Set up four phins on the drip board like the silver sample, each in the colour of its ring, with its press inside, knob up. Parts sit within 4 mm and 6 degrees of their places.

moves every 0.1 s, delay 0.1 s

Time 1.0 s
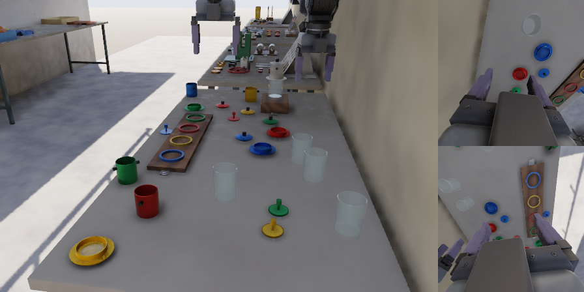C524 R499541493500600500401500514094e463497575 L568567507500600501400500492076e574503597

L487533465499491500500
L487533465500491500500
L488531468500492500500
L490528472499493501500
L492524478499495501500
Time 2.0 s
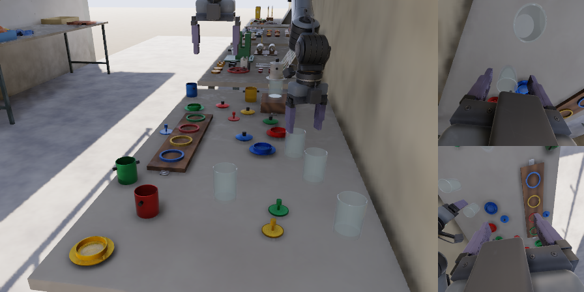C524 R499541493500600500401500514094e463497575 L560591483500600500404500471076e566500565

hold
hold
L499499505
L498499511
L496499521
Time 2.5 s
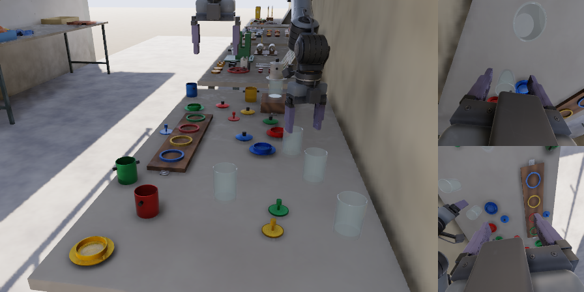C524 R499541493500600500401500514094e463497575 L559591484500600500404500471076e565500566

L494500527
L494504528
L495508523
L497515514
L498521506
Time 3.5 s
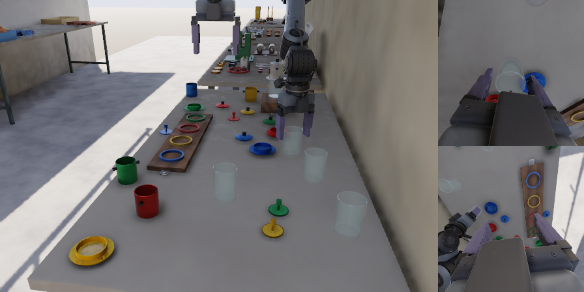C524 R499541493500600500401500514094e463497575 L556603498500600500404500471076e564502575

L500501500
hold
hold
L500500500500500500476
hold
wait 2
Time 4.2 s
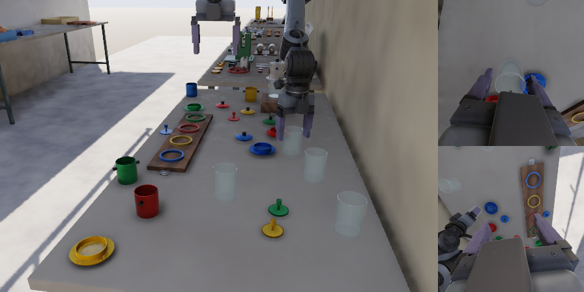C524 R499541493500600500401500514094e463497575 L556603498500600500404500471068e564502575

hold
hold
L500499500
L500496500500500500493
L500490500
L500480499
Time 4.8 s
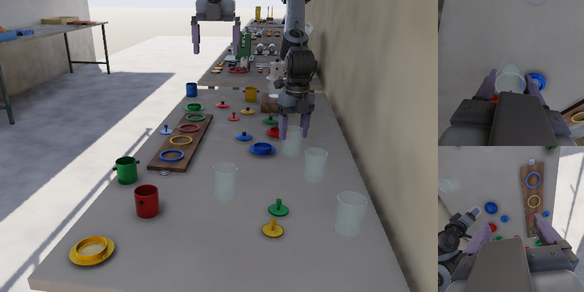C524 R499541493500600500401500514094e463497575 L556602498500600500404500471058e564502576

L500471500
L501462500
L501456500
L501453500
L500454500
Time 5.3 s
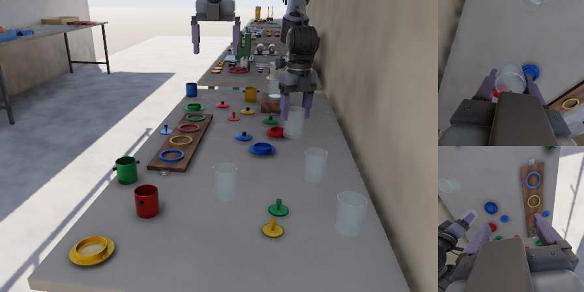C524 R499541493500600500401500514094e463497575 L556585498500600500404500471058e567503583

L500459500
L501465500
L501472500
L500478500
L500485500
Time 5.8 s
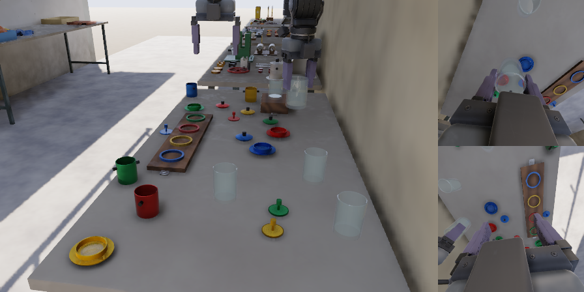C524 R499541493500600500401500514094e463497575 L556564498500600500404500471058e573504586

L500491500
L500496500
hold
hold
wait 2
Re497499497
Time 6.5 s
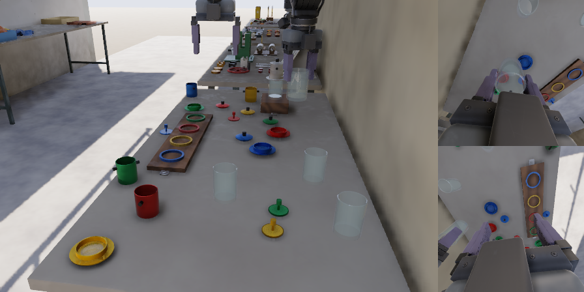C524 R499541493500600500401500514094e463497575 L556559498500600500404500471058e575504586

hold
Re496498494
hold
Re497497493
L500499500
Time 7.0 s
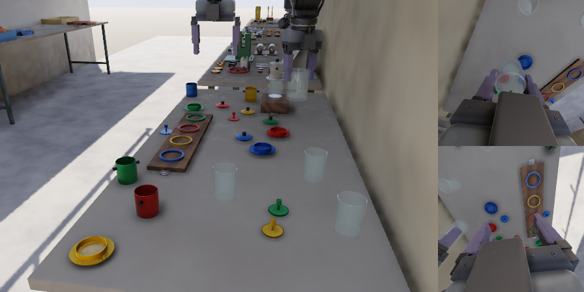C524 R499541493500600500401500514094e462496572 L556560498500600500404500471058e575504586

hold
hold
hold
hold
B500500497
B500500489
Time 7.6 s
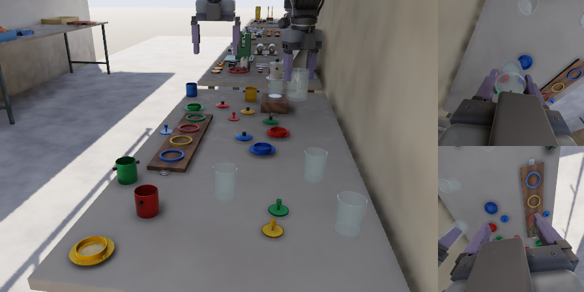C524 R499541493500600500401500514094e462496572 L556559498500600500404500471058e575504586

B501499477
B501499465
B501499455
B502498447
B502498439
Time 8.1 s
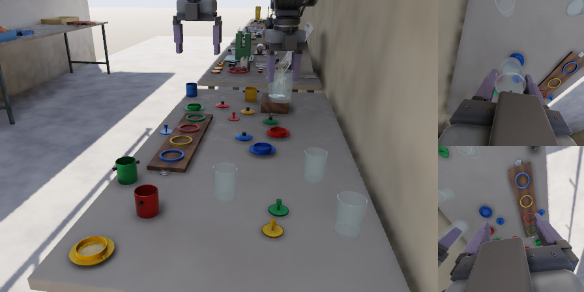C524 R482541496500600500404500528094e456496579 L540559493500600500401500485058e570504577

B502498432
B502498428
B503497425
B503497423
B502498423
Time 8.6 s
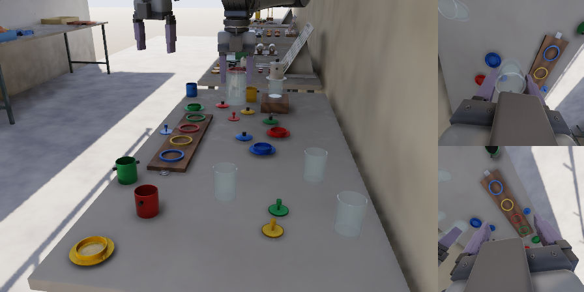C524 R454541506500600500414500551094e450496592 L509559489500600500400500510058e561504564

B502498426
B502498430
B502498435
B502498442
B501498451
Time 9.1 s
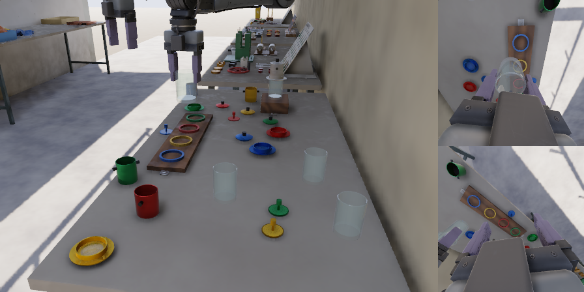C524 R425541527500600500432500574094e447496612 L473559495500600500408500538058e543504550

B501499460
B501499470
B501499482
B500500493
hold
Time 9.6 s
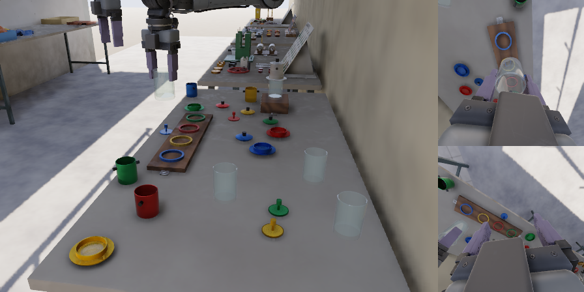C524 R417541536500600500440500580094e447496618 L462559499500600500412500547058e537504548

hold
hold
hold
hold
L500500500
R500504500e500504500 L500503500e500504500
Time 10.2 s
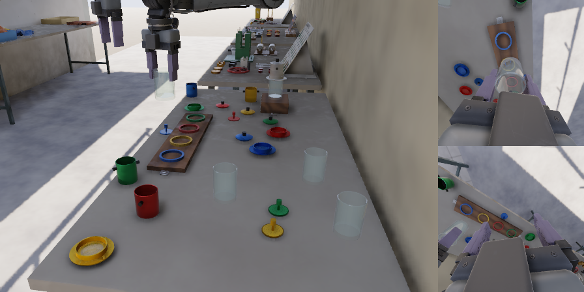C524 R418541535500600500440500580094e447496618 L462559499500600500412500547058e537504548

R500510500e500510500 L500509500e500510500
R500517500e500517500 L500516500e500517500
R500522500e501521500 L500522500e500520501
R500527500e502522500 L500527500e499521501
R500524500e501521500 L500524500e499521501
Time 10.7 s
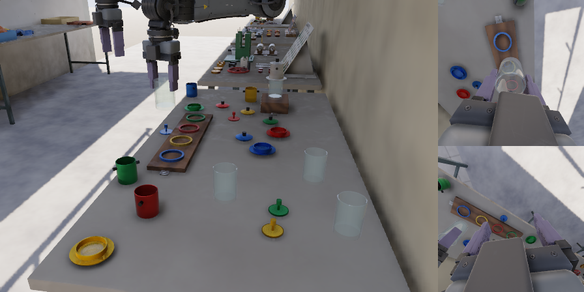C524 R417551535500600500440500580094e448505618 L462570499500600500412500547058e537512548

R500521500e501521500 L500521500e500521500
R500520500e500521500 L500520500e500520500
R501520500e500520500 L500520500e500520500
R500519500e500520500 L500518500e500520499
R500519499e500520500 L500519500e500520500
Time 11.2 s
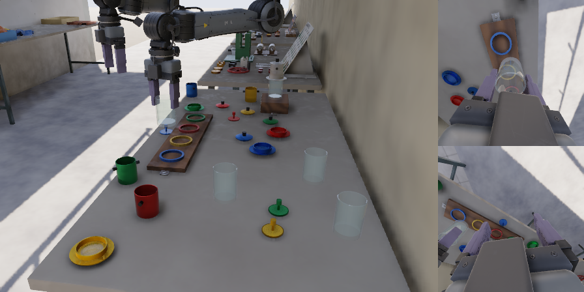C524 R418562535500600500440500580094e448514618 L462580499500600500412500547058e537521548

R500519500e500520500 L500519500e500520500
R500519500e500520500 L500519500e500520500
R500519500e499520500 L500518500e500520499
R500515500e497520500 L500514500e501520498
R500507500e497513500 L500507499e501513499
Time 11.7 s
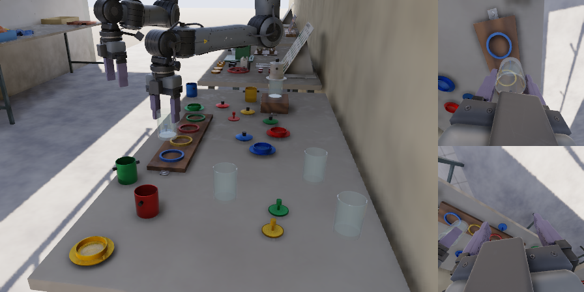C524 R418572535500600500440500580094e448525618 L462591499500600500412500547058e537532548

hold
hold
hold
L500500501
R500501500
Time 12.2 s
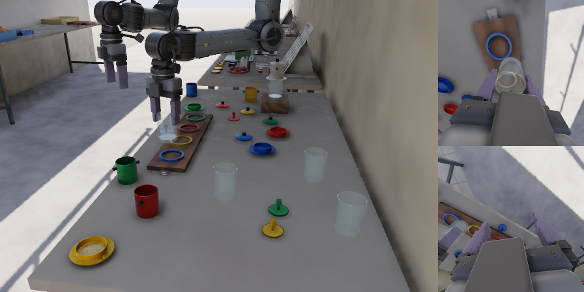C524 R418573535500600500440500580094e447528618 L462592499500600500412500547058e537536548

L501500503
L504500506
L509501513
L513502521
L515504524
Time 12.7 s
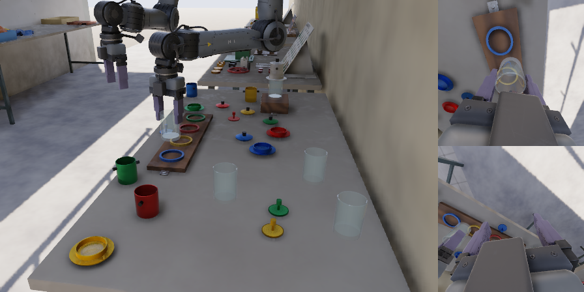C524 R418573535500600500440500580094e447528618 L465592505500600500412500547058e542536551

L513505521
L509505515
L506504509
L503502505
hold
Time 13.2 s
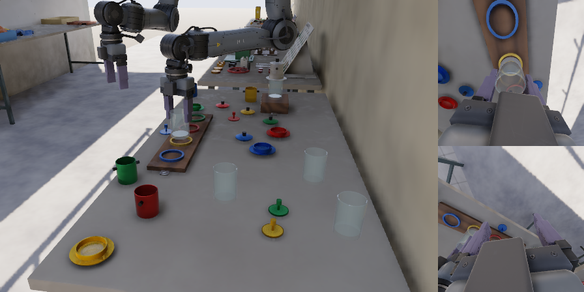C524 R418573535500600500440500580094e447528618 L470594512500600500412500547058e549535554

hold
L500501500
L500503500
L500506500
L500509500
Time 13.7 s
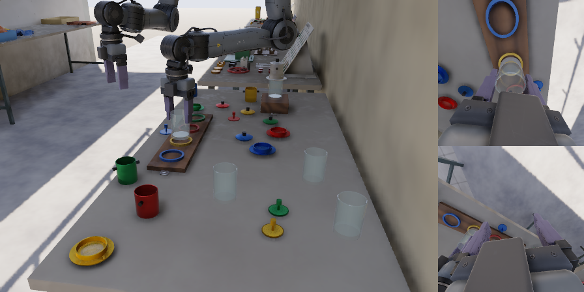C524 R418573535500600500440500580094e447528618 L470596512500600500412500547058e548535555

L501511500
L501509500
L500505500
L500502500
hold
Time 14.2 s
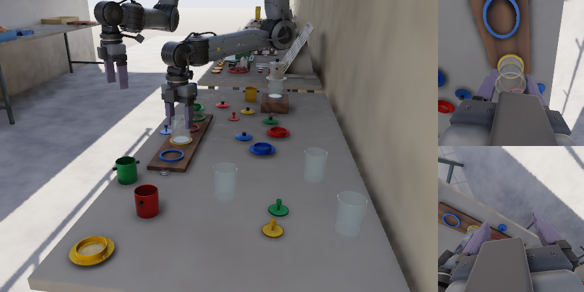C524 R418573535500600500440500580094e447528618 L470600512500600500412500547058e547535556

hold
L500500500
hold
hold
hold
L500500500500500500518
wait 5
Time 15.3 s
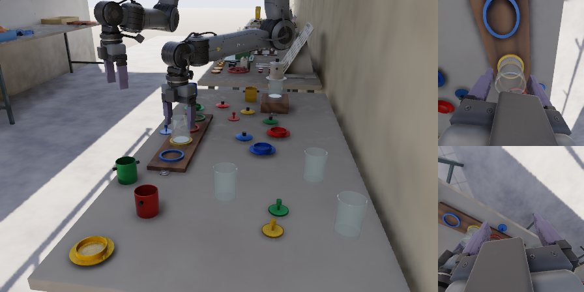C524 R418573535500600500440500580094e447528618 L470600512500600500412500547076e548535556

L500498500
L500494500
L500488500
L500479499
L501474497500499500500
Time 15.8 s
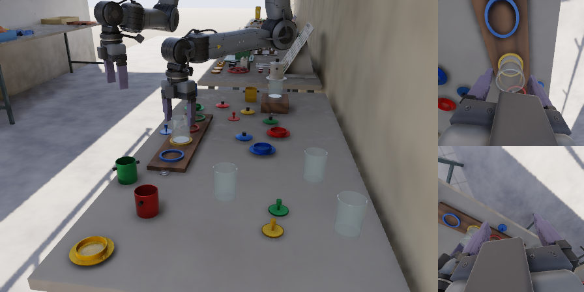C524 R418573535500600500440500580094e447528618 L470594512500600500412500547076e549535555

L504477491500497500500
L508484483500494500500
L512490471500490500500
L516494462500487500500
L519496457500485500500
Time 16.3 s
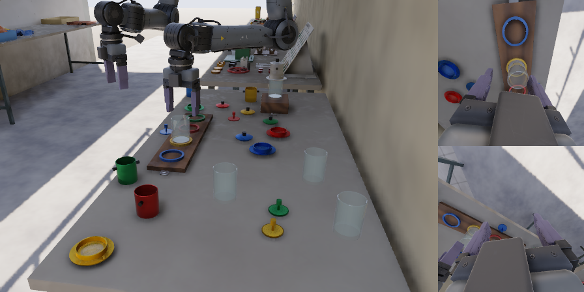C524 R418573535500600500440500580094e447528618 L475586502500600500407500536076e549535552

L520498455500484499500
L520500454500483499500
L520501453500483500500
L521502453500483500500
L521503453499483500500
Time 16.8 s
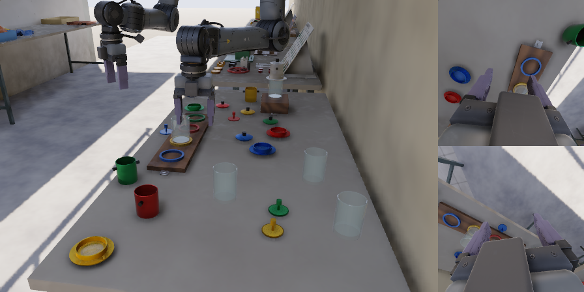C524 R418573535500600500440500580094e447528618 L486586477500600501400500505076e542536548

L520503453499484500500
L520505454499484499500
L520506454499484499500
L520506456500484500500
L518506461500486500500
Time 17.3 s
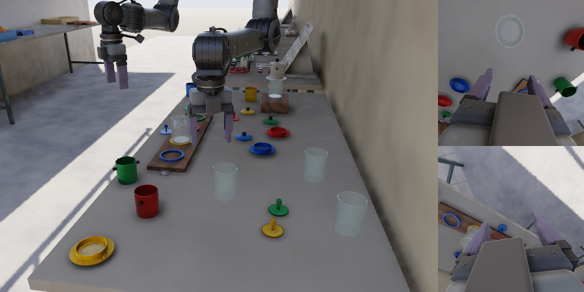C524 R418573535500600500440500580094e447528618 L499589450500600501404500471076e532533532

L514507467499488500500
L512506473499490500500
L509504480500493500500
L506503487500495500500
L503502492
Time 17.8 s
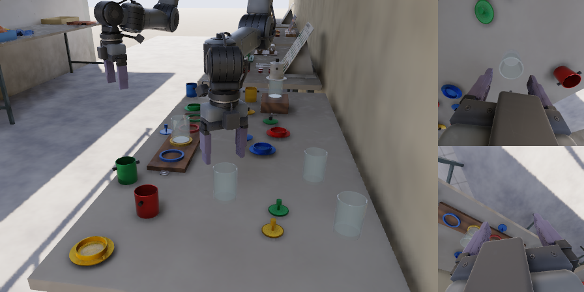C524 R418573535500600500440500580094e447528618 L505592436499600501411500455076e527530522

hold
hold
hold
L500504501
L501509501
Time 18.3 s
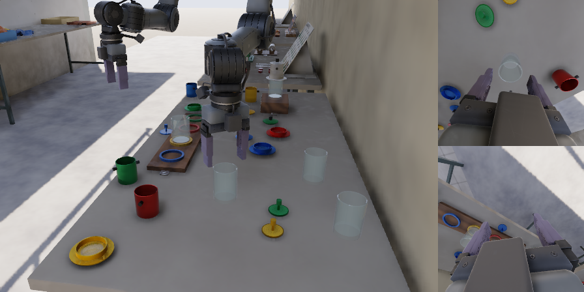C524 R418573535500600500440500580094e447528618 L505592436499600501411500455076e527530521

L501515500
L500519500
L500519500
L500515500
L500510500
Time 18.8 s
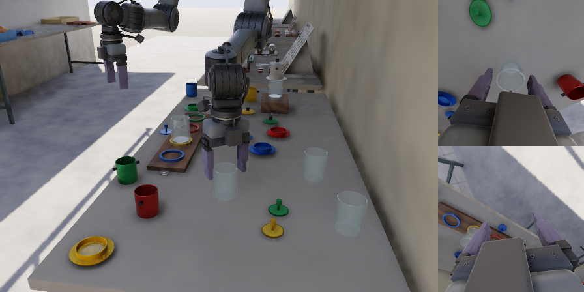C524 R418573535500600500440500580094e447528618 L505601436499600501411500455076e524529521

L500506500
L500503500
hold
hold
L500500500500500500476
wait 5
